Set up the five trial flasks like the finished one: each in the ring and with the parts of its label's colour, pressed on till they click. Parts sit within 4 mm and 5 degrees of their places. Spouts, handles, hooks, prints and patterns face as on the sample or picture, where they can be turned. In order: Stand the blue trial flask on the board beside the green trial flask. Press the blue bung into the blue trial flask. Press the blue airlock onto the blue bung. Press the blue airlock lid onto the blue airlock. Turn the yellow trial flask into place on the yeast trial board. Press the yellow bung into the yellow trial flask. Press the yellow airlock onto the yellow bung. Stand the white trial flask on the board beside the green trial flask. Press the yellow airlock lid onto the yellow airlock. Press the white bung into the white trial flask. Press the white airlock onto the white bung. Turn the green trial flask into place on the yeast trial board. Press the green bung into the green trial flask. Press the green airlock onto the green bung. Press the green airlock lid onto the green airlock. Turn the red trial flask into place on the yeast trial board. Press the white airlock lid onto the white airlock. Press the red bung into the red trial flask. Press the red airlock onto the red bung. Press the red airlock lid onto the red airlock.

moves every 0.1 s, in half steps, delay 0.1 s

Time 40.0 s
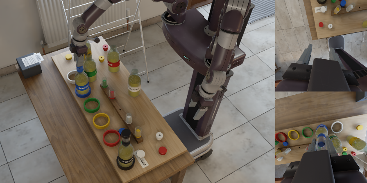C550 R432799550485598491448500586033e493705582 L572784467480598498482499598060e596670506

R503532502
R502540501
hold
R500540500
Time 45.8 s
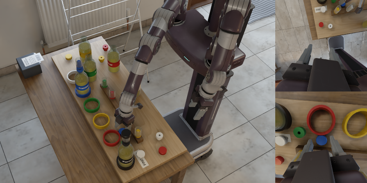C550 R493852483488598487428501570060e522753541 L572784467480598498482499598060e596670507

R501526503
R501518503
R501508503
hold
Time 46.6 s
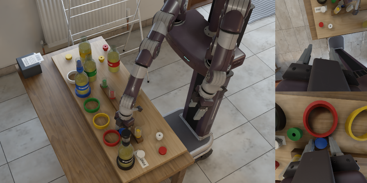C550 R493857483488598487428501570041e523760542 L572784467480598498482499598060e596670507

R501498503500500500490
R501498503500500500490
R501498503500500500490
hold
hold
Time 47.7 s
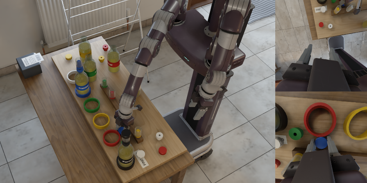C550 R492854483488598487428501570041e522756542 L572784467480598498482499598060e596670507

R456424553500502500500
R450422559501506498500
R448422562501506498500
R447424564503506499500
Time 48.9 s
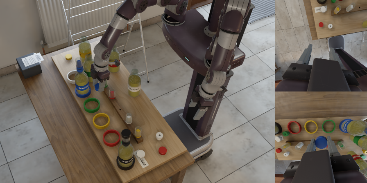C550 R459808520487598488438501578041e505707564 L572784467480598498482499598060e596670506

R443432568500508500500
R443434568502508501500
R439436570502510501500
R439442570501510498500
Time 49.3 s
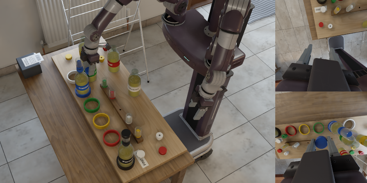C550 R446793534486598488442501582041e502699575 L572784467480598498482499598060e596670506

R443458568500508500500
R450476559502506501500
R468498537502504501500
R487514518
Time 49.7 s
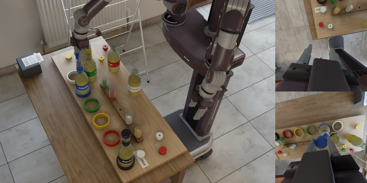C550 R434785548485598490447501585041e497697583 L572784467480598498482499598060e596670506

R497514505
R502506501
hold
R503500502
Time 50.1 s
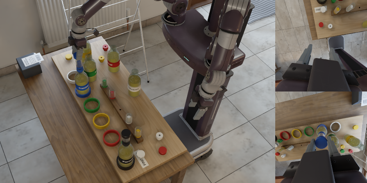C550 R432787550485598490448500585041e496699584 L572784467480598498482499598060e597670507

hold
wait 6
R502498501
hold
hold
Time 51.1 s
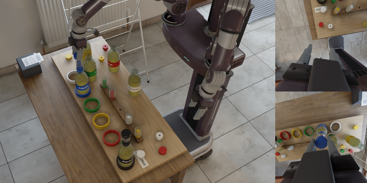C550 R432787550485598490448500585041e496699584 L572784467480598498482499598060e596670507

R503506502
R503512502499502502500
R503518502
R503520502
R503518502
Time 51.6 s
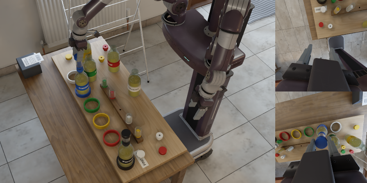C550 R432790550484598490449500586041e496700583 L572784467480598498482499598060e596670507

R502512501
hold
hold
hold
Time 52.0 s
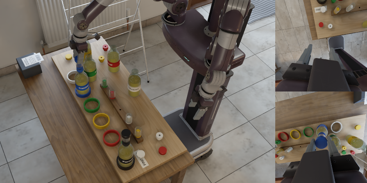C550 R432793550484598490449500586041e495701583 L572784467480598498482499598060e596670507

R501504503
R501512503
R502520501
R502526501
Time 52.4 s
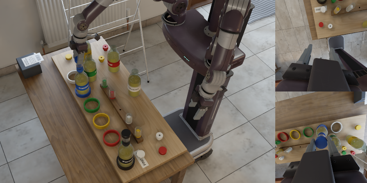C550 R432794550484598490449500586041e495702583 L572784467480598498482499598060e596670507

R502532501
R502538501499500497500
hold
hold
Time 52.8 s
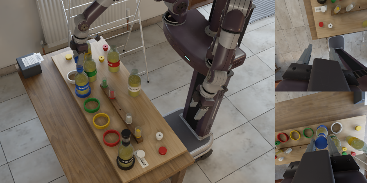C550 R432795550483598489449500586041e494703583 L573784468480598498482499598060e596670506

hold
hold
R503518502
R503508502
R503500502
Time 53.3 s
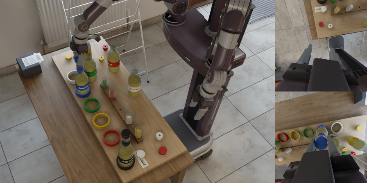C550 R432796550483598489449500586040e494703583 L573784467480598498482499598060e596670506

R503492502
R503488502
R503482502
hold
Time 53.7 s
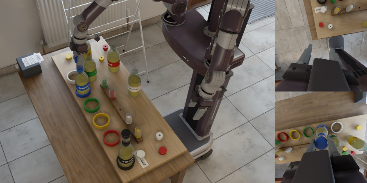C550 R432795550485598490449501586040e494703583 L572784467480598498482499598060e597670507

hold
hold
hold
R502498501
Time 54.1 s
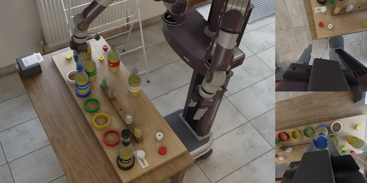C550 R432794550484598490449501586040e495702583 L572784467480598498482499598060e597670507

R502502501
R503502502
R503498502500500500520
R503496502
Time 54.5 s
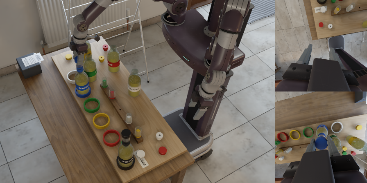C550 R432796550484598490449501586040e494703583 L572784467480598498482499598060e597670507

hold
hold
hold
hold
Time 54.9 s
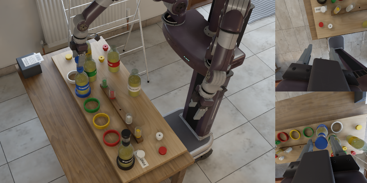C550 R432795550485598490449501586060e494703583 L572784467480598498482499598060e597670507

hold
hold
R503488502500502500500
R504474505500508500500
R508456514500514500500
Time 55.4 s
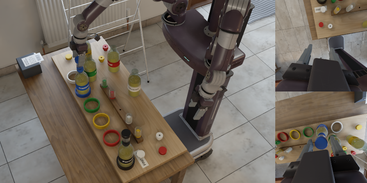C550 R432794550485598490449501586060e494702583 L572784467480598498482499598060e597670507

R514448527500522500500
R525464548500528500500
R536486564500534500500
R536506571500536500500
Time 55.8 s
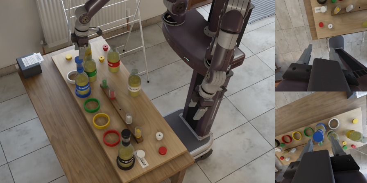C550 R435786555483598492463501593060e499694586 L572784467480598498482499598060e596670507

R532518571501536498500
R526524569501536498500
R522524567501536498500
R515524568500536500500
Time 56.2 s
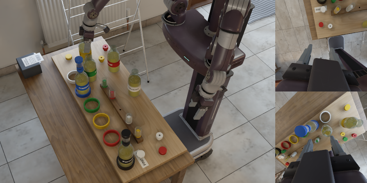C550 R442789570482598497490501599060e502689592 L572784467480598498482499598060e596670506

R507522565500536500500
R503522565501536498500
R496520565503534499500
R488520563502534501500
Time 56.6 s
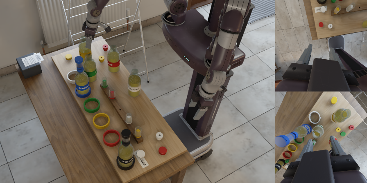C550 R443794585482598501517502598060e501689598 L572784467480598498482499598060e596670506

R484522561500536500500
R478520559500536500500
R474520559502536501500
R469518559502536501500
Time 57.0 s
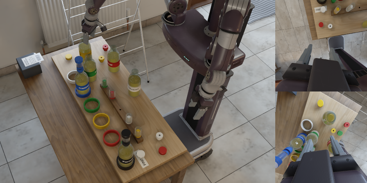C550 R439799598484599506543501590060e497693603 L572784467480598498482499598060e596670506

R466520556500536500500
R465522554500534500500
R471522548502530501500
R480516533502520501500
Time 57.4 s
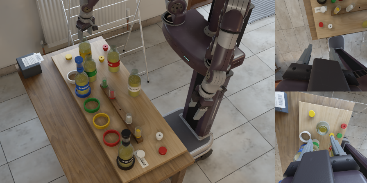C550 R432804610487599510565501576060e490700609 L572784467480598498482499598060e596670506

R490512517501510503500
R496506507501506503500
R501502503
hold
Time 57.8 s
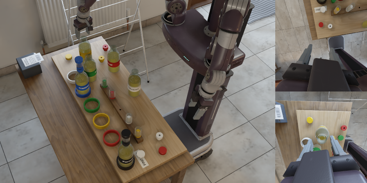C550 R429808615487598512573501568060e488704611 L572784468480598498482499598060e596670507

R502498501500500500500
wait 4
R503498499
hold
R503498499
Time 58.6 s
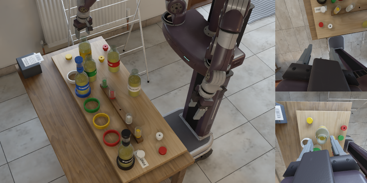C550 R428808615487598512574501568060e488705611 L572784468480598498482499598060e596670506

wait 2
R502506501
R503518502
R503532502
R502542504
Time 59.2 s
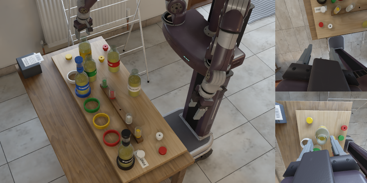C550 R429810615487598512574501568060e487706611 L572784467480598498482499598060e596670506

R501536503
R502522501
R503508499
R503502499
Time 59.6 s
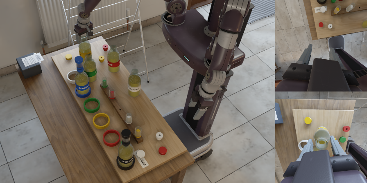C550 R429817615488598512574501568060e485711611 L572784468480598498482499598060e596670506

R503500499
hold
R502498501
R502498501500500500460
R502498501500500500460
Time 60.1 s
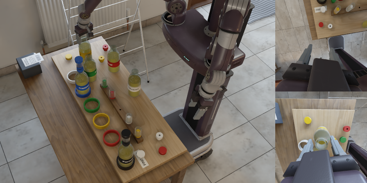C550 R429818615487598512574501568060e485711611 L572784467480598498482499598060e596670506

R502498501500500500460
R502498501500500500490
R502498501500500500490
R502498501500500500490
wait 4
R503482499500496500500
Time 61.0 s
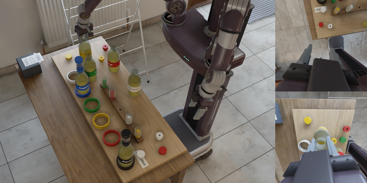C550 R429818615487598512574501568037e485711611 L572784467480598498482499598060e596670506

R503462499500492500500
R500430500501488503500
R504402498501484503500
R506386494499482502500
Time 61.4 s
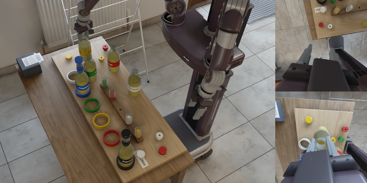C550 R429812615487598511570501572037e487706611 L572784468481598498482499598060e597670507

R507382492500480500500
R507382488502478501500
R508384484501476503500
R514386476501474503500
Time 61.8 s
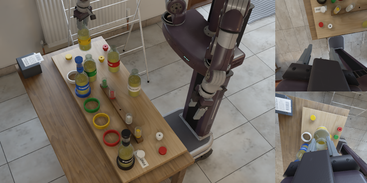C550 R430788614486599509558501581037e496692611 L572784468480598498482499598060e597670507

R521388469501470503500
R532400454499468502500
R541418443499466502500
R549450431499462502500
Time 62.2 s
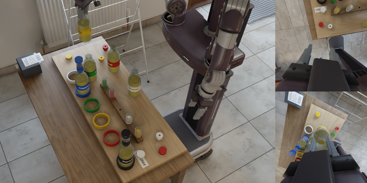C550 R434766607484598506540501592037e507680609 L572784468480598498482499598060e596670507

R550482425499462502500
R550504425500462500500
R547514426500462500500
R546516425500462500500
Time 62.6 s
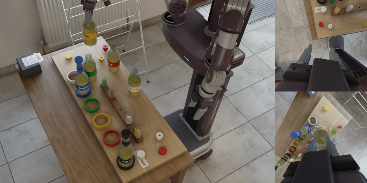C550 R444762591482598501512501599037e516675605 L572784467480598498482499598060e596670506

R543514425500462500500
R540514426501464498500
R536516426500464500500
R534518425500462500500
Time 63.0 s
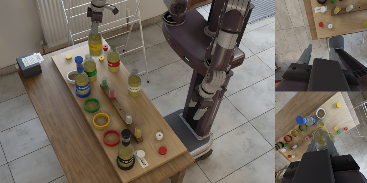C550 R453766575482598496485501599037e519674599 L572784467480598498482499598060e596670507

R530516423500462500500
R527514421500462500500
R524516418497462501500
R521516415498462499500
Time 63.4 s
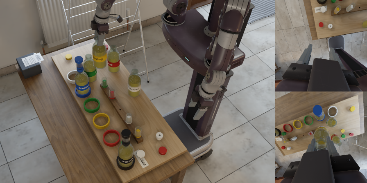C550 R459772558484598492458501591037e519676592 L572784467480598498482499598060e596670507

R518518415500462500500
R516518412499462502500
R512518407499462502500
R510518403499462502500
